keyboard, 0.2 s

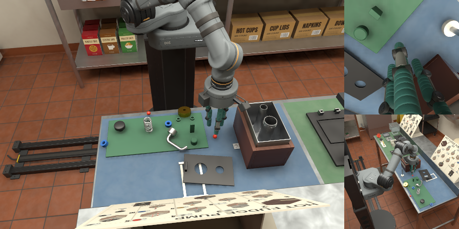R 129 722 581, 0 100 0, 1 0 100, 34. Base. Camera 1571, -3 75 66, 100 3 0

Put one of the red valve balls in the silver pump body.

> d1 f14 s1 q3
